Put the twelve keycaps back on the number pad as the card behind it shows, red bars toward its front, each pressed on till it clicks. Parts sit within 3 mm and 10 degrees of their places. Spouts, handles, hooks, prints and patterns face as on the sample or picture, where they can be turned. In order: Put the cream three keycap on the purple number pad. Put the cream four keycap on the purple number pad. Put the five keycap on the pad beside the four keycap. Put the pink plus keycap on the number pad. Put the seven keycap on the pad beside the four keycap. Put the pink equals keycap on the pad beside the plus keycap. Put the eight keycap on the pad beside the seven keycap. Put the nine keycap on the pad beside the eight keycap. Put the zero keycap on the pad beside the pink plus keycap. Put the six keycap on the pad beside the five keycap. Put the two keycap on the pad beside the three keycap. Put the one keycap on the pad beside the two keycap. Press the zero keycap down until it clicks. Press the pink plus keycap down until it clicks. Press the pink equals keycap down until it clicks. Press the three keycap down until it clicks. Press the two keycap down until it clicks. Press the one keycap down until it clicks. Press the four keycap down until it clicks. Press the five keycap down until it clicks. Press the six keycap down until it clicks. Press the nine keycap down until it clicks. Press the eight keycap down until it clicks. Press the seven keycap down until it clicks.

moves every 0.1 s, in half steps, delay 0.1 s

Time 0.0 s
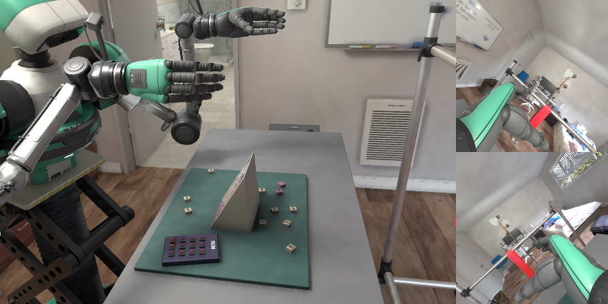C526 R488538419585514551553485416096t515488623i521606624m504606625r487607622l472604602e396581355 L525525488569513429428519434096t515512623i521394624m504394625r487393622l472396602e465607524

hold
Lm500502500
Li498500500m500519499r500511501l500502501
Li496500500m500544485r500542494l502524507
Li495500500m502556462r502564467l506554496
Li496500500m502543456r503553448l507562468
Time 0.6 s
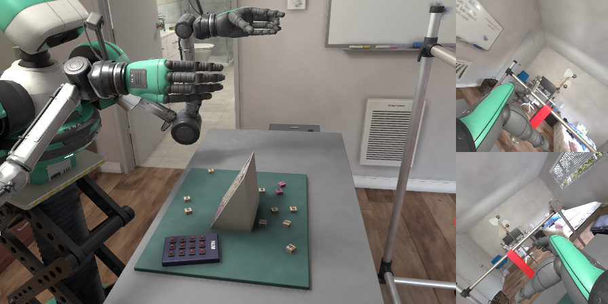C526 R488538419585514551553485416096t515488623i521606624m504606625r487607622l472604602e396581355 L525525488569513429428519434087t515512623i518395624m504426619r487420621l473409608e465607524

Lm502519467r502525452l504540454
Lm501505486l502513464
Lm500502493
Lm500500495r500500498
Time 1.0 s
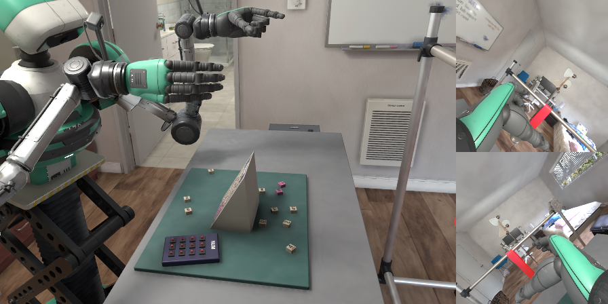C526 R488538419585514551553485416096t515488623i521606624m504606625r487607622l472604602e396581355 L525525488569513429428519434071t515512623i515395624m506456579r490460568l478461564e465607524

R500494500 Lr500500499l501500498
R500486500
R500472500 Ll500500498
R498456502 Ll500500498
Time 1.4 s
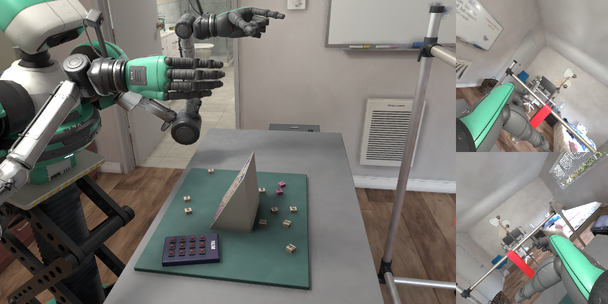C526 R488536419585514551553485416096t515488623i521606624m504606625r487607622l472604602e397581355 L525525488569513429428519434072t515512623i515395624m506456574r490460566l479461562e465607524

R498446500
R500448500e520468503 Ll500500498
R500460500e514472501
R500472500
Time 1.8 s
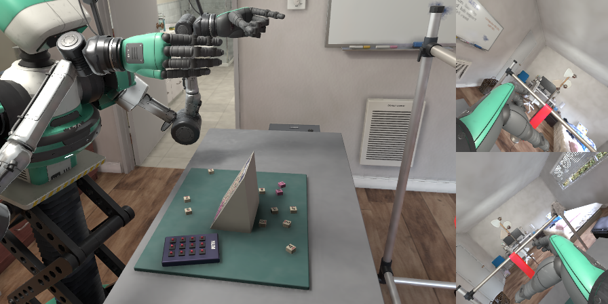C526 R488526420585514551553485417096t515488623i521606624m504606625r487607622l472604602e401576356 L525525488569513429428519434072t515512623i515395624m506456574r490460566l478461560e465607524

R500484500
R500492500
hold
hold
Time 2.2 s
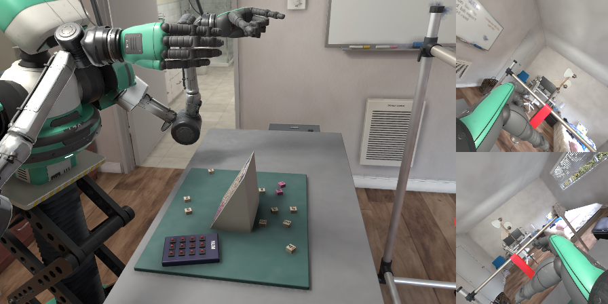C526 R488523419585514551553485417096t515488623i521606624m504606625r487607622l472604602e403573356 L525525488569513429428519434072t515512623i515395624m506456574r490460566l478461560e465607524

hold
R500502500e506512506 L500500500
R502514502e530566532 L502514498e501520460
R504532502e555620566 L504532498e503544424
R506548500e566646587 L504548496500500502500e506556412
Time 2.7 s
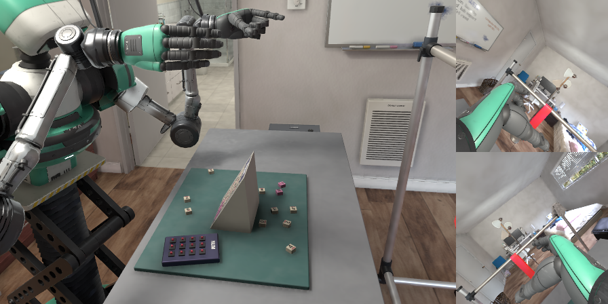C526 R487525420585514551553485417096t515488623i521606624m504606625r487607622l472604602e405578359 L525528488569513429428519434072t515512623i515395624m506456574r490460566l478461560e464609521

R504546498500500500500e563638597 L504546498e510552418
R498534502e561614601 L498534502e513540423
R492516505e551584602 L492518503500500498500e511522429
R492498505500500496500e532548584 L492500503e504504446
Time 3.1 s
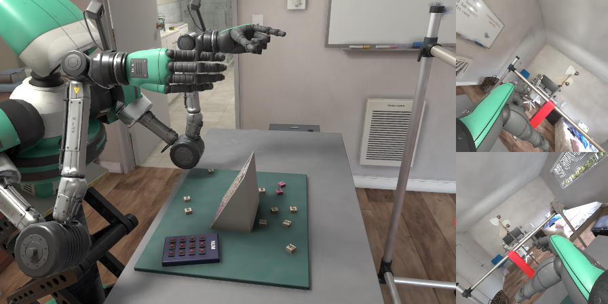C526 R488535419585515551553486417096t515488623i521606624m504606625r487607622l472604602e418606378 L526537488569514429427518434072t515512623i515395624m506456574r490460566l478461560e466620504

Re511518547 Le498496474
hold
hold
hold
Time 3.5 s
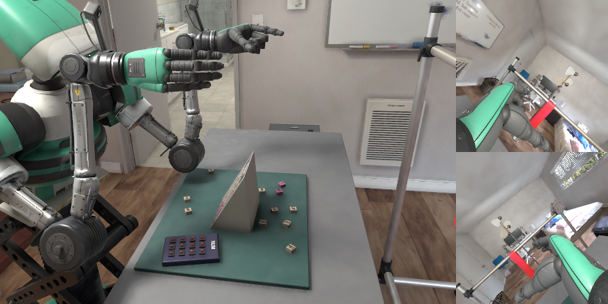C526 R487534420585513551553485417096t515488623i521606624m504606625r487607622l472604602e422612389 L524536488569513429427519434072t515512623i515395624m506456574r490460566l478461560e467620497

L502502500500502500500t500496501i500509501e501504510
L502504502502506500500t500490501i500515501e502504522
L502508504506512500500t500489501i500516497e505506538
L504510504508516501500t500488500i500513490e504506550
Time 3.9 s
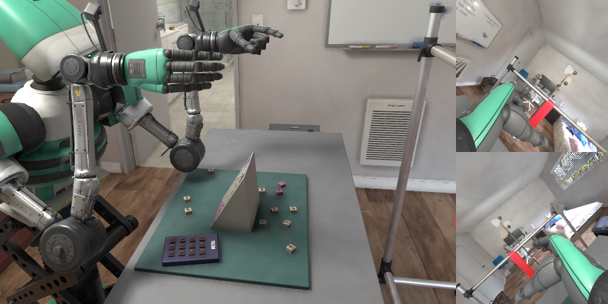C526 R488534419585513551553485416096t515488623i521606624m504606625r487607622l472604602e422612389 L525537488567514427426519436059t515506624i515406625m506456574r490460566l478461560e467620499

L510516505510524501500t500490495i501513483e504508556
L512520505512530501500t500488488i501511486e501506544
L510522505514532499500t501488483i501510492
L510522505516534497500t501490486i501510498
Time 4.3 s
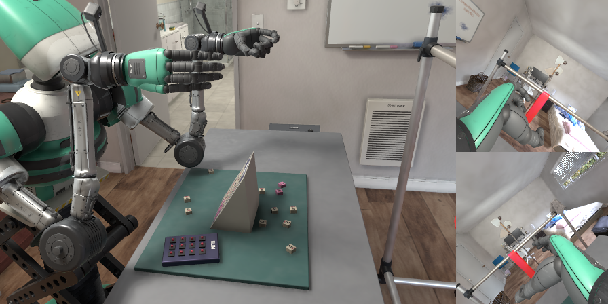C526 R488534420585513551553485416096t515488623i521606624m504606625r487607622l472604602e422612389 L526541489552521417415524452036t516491617i516423608m506456574r490460566l478461560e468621509

L512524505518534497500t501489492i501505500
L512524505516534497500t500489497i500505500
L512524505516536495500t501491500i500501500
L512524503517536493500t499500500i500503499r500500499
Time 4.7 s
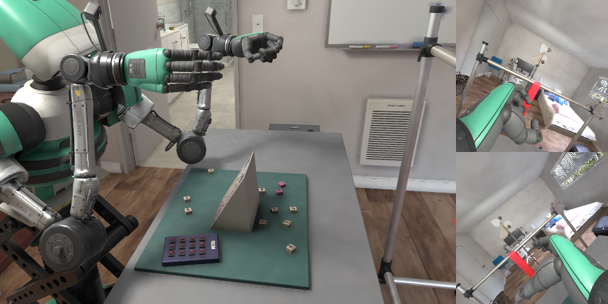C526 R488534419585513551553485417096t515488623i521606624m504606625r487607622l472604602e422612389 L528546489531530410407530478019t517477606i517431608m506456574r490460566l478461560e468621514

L512524503517534493500t500504500i500502500
L510524503517532493500t500499500i500502500
L510524501517534491500
L510524501517534489500i500501500
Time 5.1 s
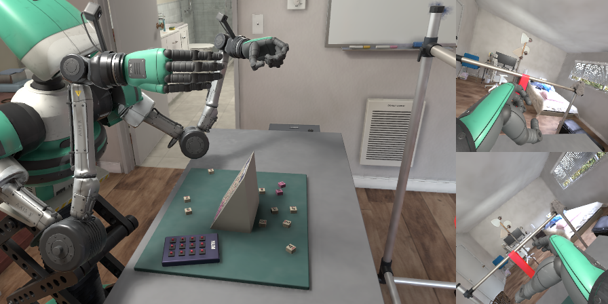C526 R488534419585513551553485416096t515488623i521606624m504606625r487607622l472604602e422612389 L529552490510541409407536506017t517477607i517433608m506456574r490460566l478461559e470619518

L510524501515534489500t500500499i500502500
L510526501515532489500t500497499i501505499m500500499r500500499l501500499
L510526499515532487500t500500499i500501500m500500501r500500501l501500500
L510526499515532487500t500497499i500503499m500500499r500500499l501500500
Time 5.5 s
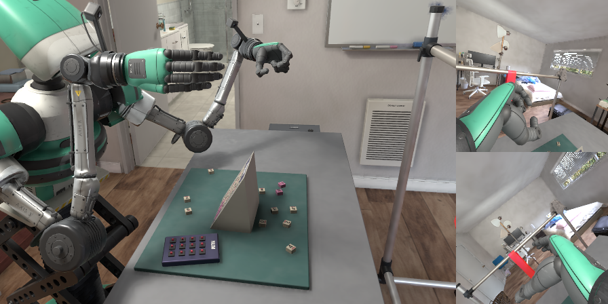C526 R488534419585513551553485416096t515488623i521606624m504606625r487607622l472604602e422612389 L531558490492550414415542532013t517474606i518436607m506456573r490460565l479461559e472615522

L508526499513534487500t500499501i499498501m500500501r500500501l500500501e510478531
L508526499513532485500i500498500e507478543
L508528501513532483500e505478540
L508528501511532483500i500499500e508474535
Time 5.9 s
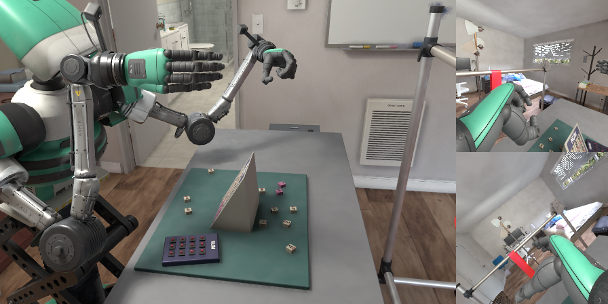C526 R488534419585513551553485416096t515488623i521606624m504606625r487607622l472604602e422612389 L532564490479560423431546556012t517472607i517434608m506456574r490460566l479461560e474611528

L508528499509532483500e507470537
L506528496509532483500e508468535
L506528498509532483500e508466523
L506528498509532481500e511464517
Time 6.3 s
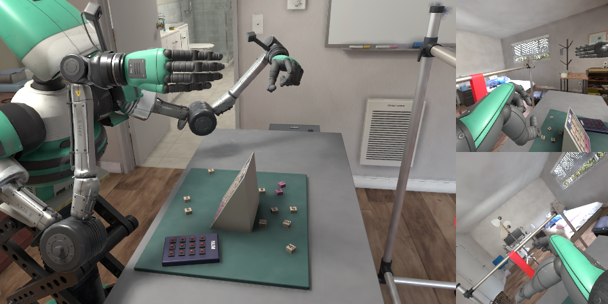C526 R488534419585513551553485416096t515488623i521606624m504606625r487607622l472604602e422612389 L533570490470569435453549573012t517472607i518434608m506456574r490460566l478461560e476605535

L504528496509532481500e511462517
L504530496507530480500e509464517
L504530496507530480500e509462511
L504530498506532478500e512462501
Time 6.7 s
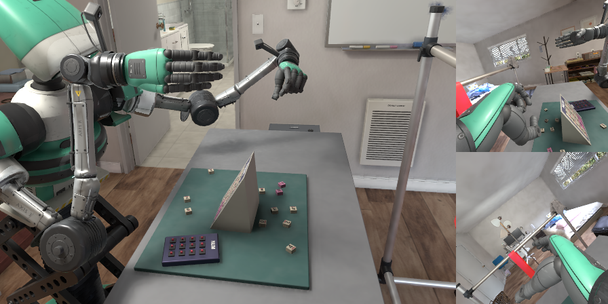C526 R488534419585513551553485416096t515488623i521606624m504606625r487607622l472604602e422612389 L534577489466577447478549585012t517472607i518434608m506456574r490460566l478461560e478597538

R498500500 L504530496506532478500e515464491
L504532496506532478500e513466489
L502532496506532478500e513466489
L502532496504532478500e511470485
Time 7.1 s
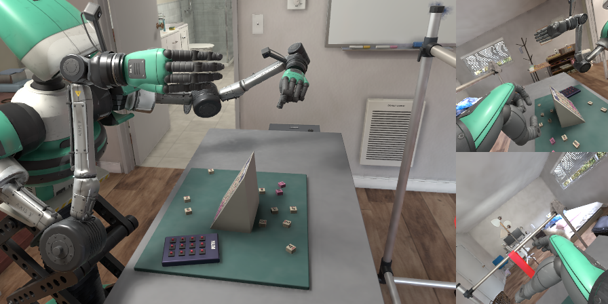C526 R488534419585513551553485416096t515488623i521606624m504606625r487607622l472604602e422612389 L535584489467585458506546588012t517472607i518434608m506456574r490460566l478461560e481589537

L502534496503532480500e510472479
L500536494503532480500e511468485
L501536492504532478500e507464490
L500538494502532478500e507462492
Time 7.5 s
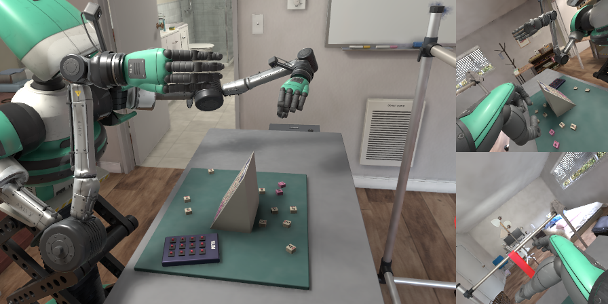C526 R488534419585513551553485416096t515488623i521606624m504606625r487607622l472604602e422612389 L536591488472590467533541585012t517472607i518434608m506456574r490460566l478461560e483583534

L500540496502532478500e507466490
L500542496502532478500e507472486
L500544494502532478500e507478482
L501548492500532478500e507486482
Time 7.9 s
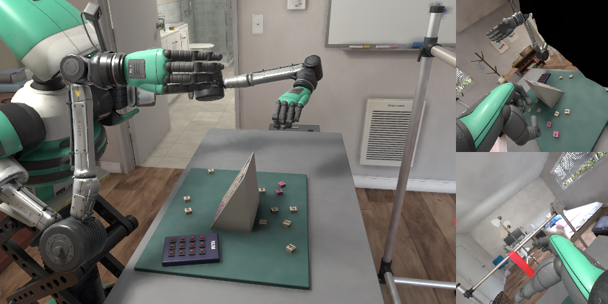C526 R488534419585513551553485416096t515488623i521606624m504606625r487607622l472604602e422612389 L536600487479594474558534574012t517472607i518434608m506456574r490460566l478461560e484576532

L499552490500534478500
L497556490502532478500
L495562488502530476500
L493570485500530476500e497518510
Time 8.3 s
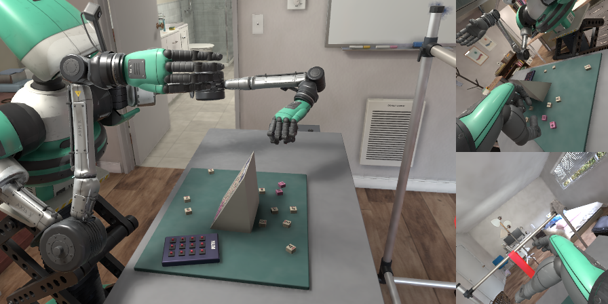C526 R488534419585513551553485416096t515488623i521606624m504606625r487607622l472604602e422612389 L537611485489597477578522558012t517472607i518434608m506456574r490460566l478461560e485575529

L491572483500526474500e494518522
L491570481500518474500e490522531
L491562483500512478500e490520531
L493548487499506484500
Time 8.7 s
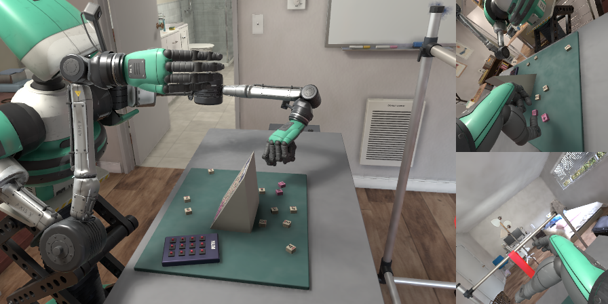C526 R488534419585513551553485417096t515488623i521606624m504606625r487607622l472604602e422612389 L535627481503598478590507544012t517472607i518434608m506456574r490460566l478461560e484580533

L495532492499502490500
L496518494499500492500
L498508498
L498504500
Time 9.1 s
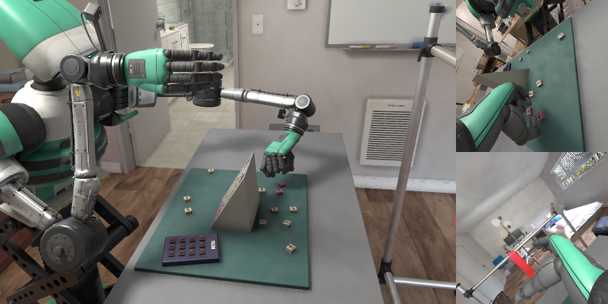C526 R488534419585513551553485417096t515488623i521606624m504606625r487607622l472604602e422612389 L535633479510597478591500542012t517472607i518434608m506456574r490460566l478461560e482582537

hold
hold
hold
L509514493500502500500
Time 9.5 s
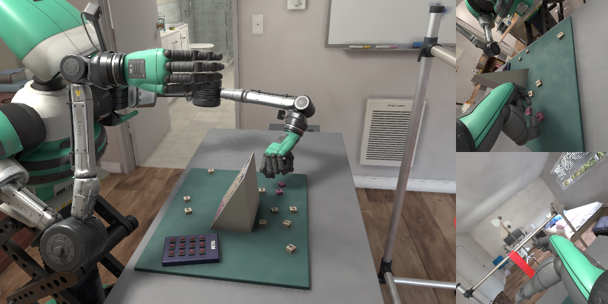C526 R488534419585513551553485416096t515488623i521606624m504606625r487607622l472604602e422612389 L535633479510597477591500542012t517472607i518434608m506456574r490460566l478461560e482582537

L517530485
L513534487500502500500
L506524496
L500512500
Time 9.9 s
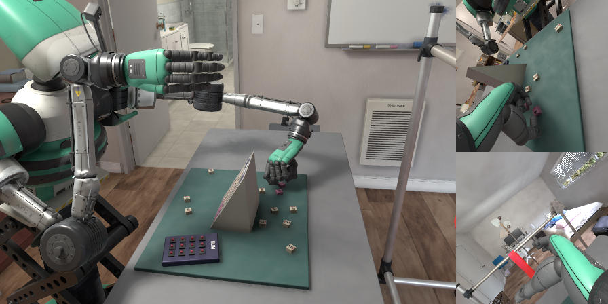C526 R488535419585513551553485416096t515488623i521606624m504606625r487607622l472604602e422612389 L537639477510597477591501541012t517472607i518434608m506456574r490460566l478461560e483584532

L500506502
hold
hold
hold
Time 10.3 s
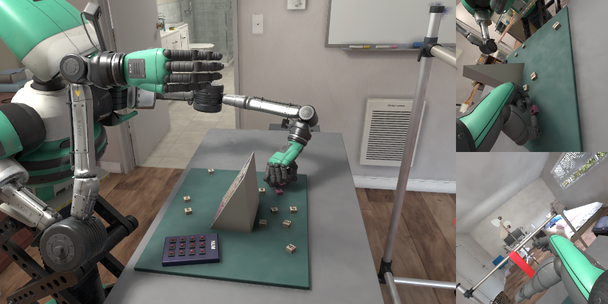C526 R488534419585513551553485416096t515488623i521606624m504606625r487607622l472604602e422612389 L537640477510597477591500541012t517472607i518434608m506456574r490460566l478461560e484585531

Lt501495500i501505500
hold
Li500505500
Li500505500
Lt500503499i500501499
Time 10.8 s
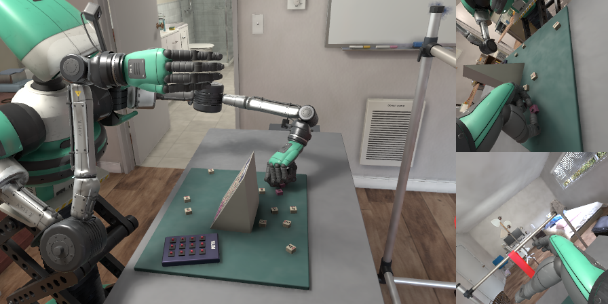C526 R488534419585513551553485416096t515488623i521606624m504606625r487607622l472604602e422612389 L537640477510597477591500541006t518468607i518438608m506456574r490460566l478461560e483585531

Lt500500498i501503498m500500499r500500499l501500499
Lt500498498m500500497r500500497l501500497
Li500504499
L498496500t500497499m500500497r500500497
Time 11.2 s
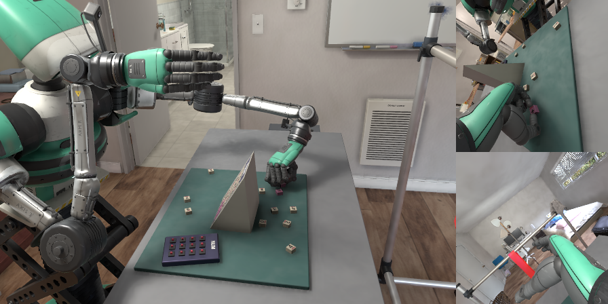C526 R488534419585513551553485416096t515488623i521606624m504606625r487607622l472604602e422612389 L537640477510597477591500541006t518469606i519440607m506456573r490460565l479461559e483585531

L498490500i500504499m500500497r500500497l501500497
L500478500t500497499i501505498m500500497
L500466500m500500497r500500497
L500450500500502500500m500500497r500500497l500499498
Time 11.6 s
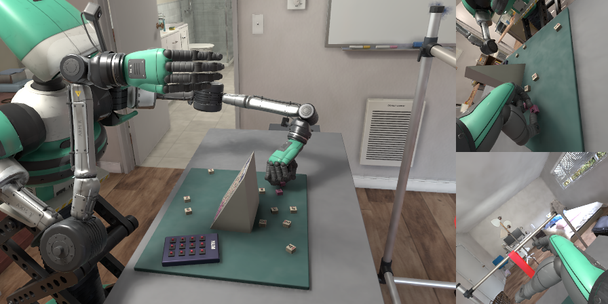C526 R488534419585513551553485416096t515488623i521606624m504606625r487607622l472604602e422612389 L537638477510597477591500541005t518468606i518440608m506456569r490460561l479461555e483584532

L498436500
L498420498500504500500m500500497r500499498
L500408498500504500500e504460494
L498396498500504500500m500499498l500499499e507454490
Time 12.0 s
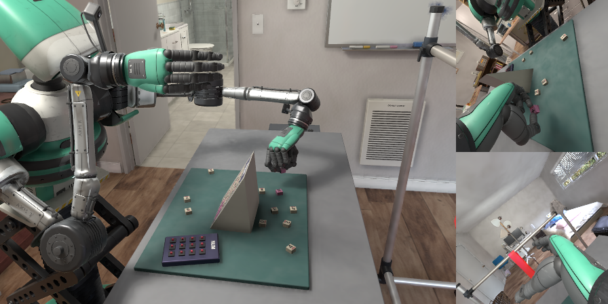C526 R488534419585513551553485416096t515488623i521606624m504606625r487607622l472604602e422612389 L537625477510597477592500540005t518468607i518440608m506456566r490460559l479460553e484580533

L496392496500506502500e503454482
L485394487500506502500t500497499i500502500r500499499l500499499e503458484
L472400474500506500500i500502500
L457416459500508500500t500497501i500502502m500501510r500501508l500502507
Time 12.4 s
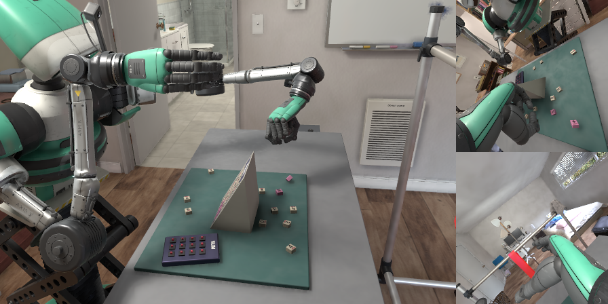C526 R488534419585513551553485416096t515488623i521606624m504606625r487607622l472604602e422612389 L536603476509597476593500536000t518465605i519445606m506455564r490459558l478459552e485570530

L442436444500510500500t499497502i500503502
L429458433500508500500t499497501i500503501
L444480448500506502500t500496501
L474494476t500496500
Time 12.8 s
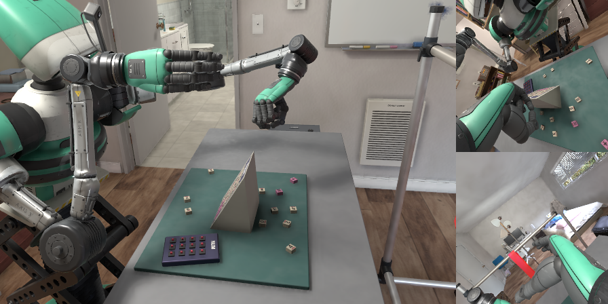C526 R488534419585513551553485416096t515488623i521606624m504606625r487607622l472604602e422612389 L524589465508597476595499531000t517462606i519447608m506457573r490460565l478461559e485567530

Lt500496500i500502500
Lt501499498i501503498r500499499
L500502500500498500500t501500498i501502498m500500499l501500499
L502504498502496500500t500506501i499496499m499500500l501500500
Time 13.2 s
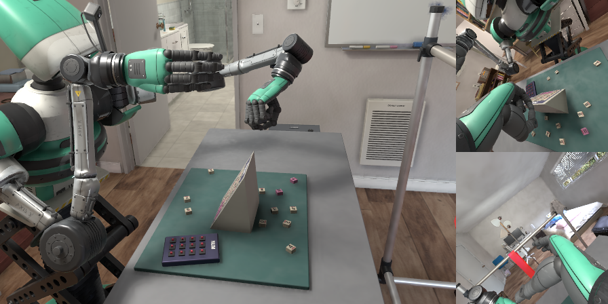C526 R488534420585513551553485416096t515488623i521606624m504606625r487607622l472604602e422612389 L521588462507597476596500529000t517459607i519447609m506457574r490460566l478461559e485567529

L508512497502492500500t500511501i498487500m500500501r500500501
L516522495504488500500t500512501i498484501l500500501
L525532494506482502500t500511501
L531542490506474502500
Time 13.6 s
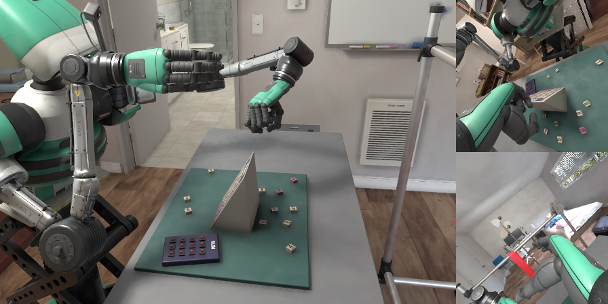C526 R487534419585513551553485416096t515488623i521606624m504606625r487607622l472604602e422612389 L523591462508597478594500535007t518469607i518437608m506457574r490460566l479461559e485568529

L533550488506468502500t500503499
L535556486508466505500
L531558482508464505500
L523560480508464505500
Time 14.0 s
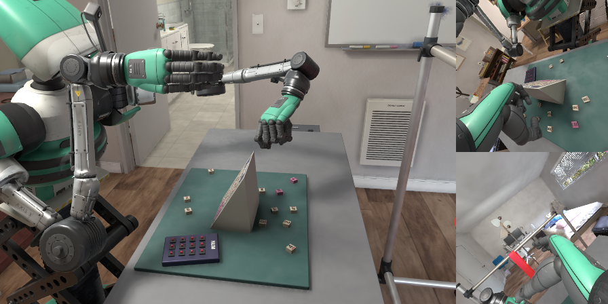C526 R488534420585513551553485416096t515488623i521606624m504606625r487607622l472604602e422612389 L530601460509599485584501554015t518475607i517432608m506457574r490460566l479461560e486571526

L514560477508464505500i500500499e500516502
L502560472508464507500
L492558467506464506500
L484560465506464506500
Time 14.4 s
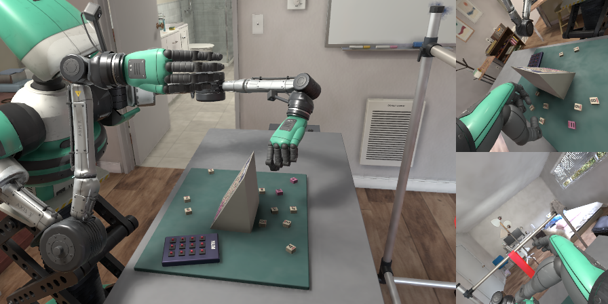C526 R488534419585513551553485416096t515488623i521606624m504606625r487607622l472604602e422612389 L533614455507600493567500574015t518475606i517432608m506457574r490460566l479461560e486575525

L480558467504466506500
L480556471504468506500
L484550475502474506500
L487544481500482504500
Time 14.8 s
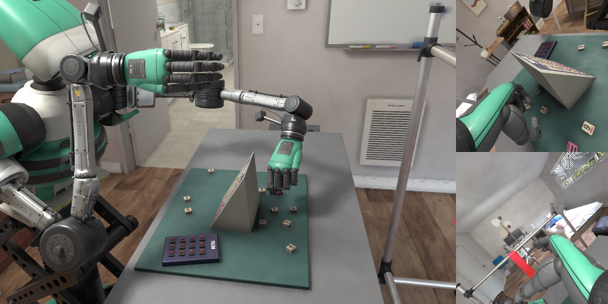C526 R488534419585513551553485416096t515488623i521606624m504606625r487607622l472604602e422612389 L529627448502600499547500588015t518475606i517432607m506457574r490460566l479461560e485581528

L493536489500490502500
L496524498e500502502
L498514500
hold
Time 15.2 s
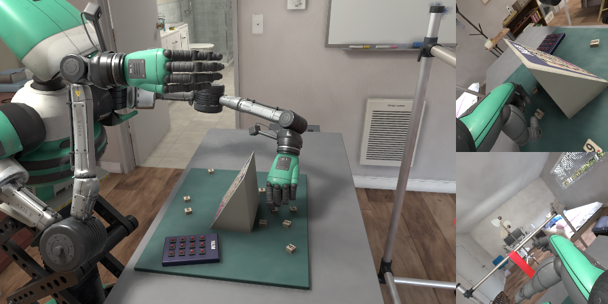C526 R488534419585513551553485416096t515488623i521606624m504606625r487607622l472604602e422612389 L528635445500600499539501592015t518475606i517432607m506457575r490460566l479461560e484584528

L500502500
hold
L500500500
hold
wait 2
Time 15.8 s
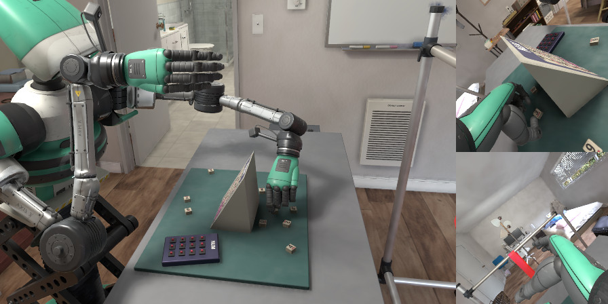C526 R488534419585513551553485416096t515488623i521606624m504606625r487607622l472604602e422612389 L528635445500600499539501592015t518475606i517432607m506457575r490460566l479461560e484584528

L500506502
L500514504
L500518504
L500518502
L500514500
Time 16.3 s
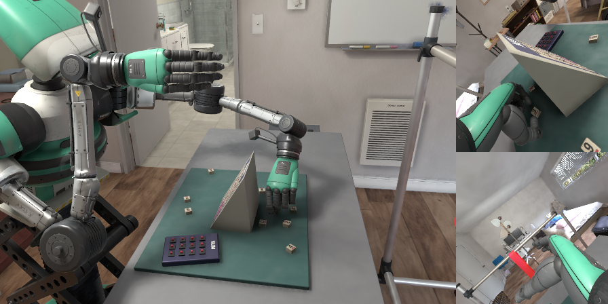C526 R488534419585513551553485416096t515488623i521606624m504606625r487607622l472604602e422612389 L528638446500600499539501592015t518475606i517432607m506457574r490460566l479461560e484585528

L500508500
hold
hold
hold
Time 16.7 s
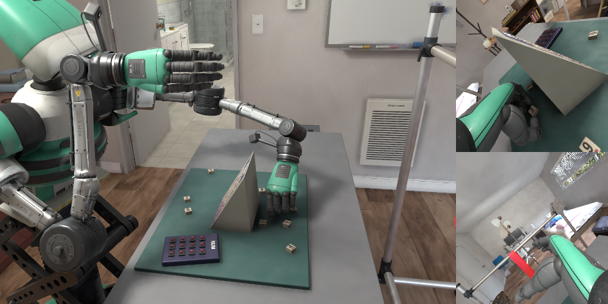C526 R488534419585513551553485416096t515488623i521606624m504606625r487607622l472604602e422612389 L528640446500600499539501592015t518475606i517432607m506457575r490460566l479461560e484586528

hold
Lt500497500i500502500
Lt500495500i500505500
hold
Li501505500
Lt500498500i501505500
hold
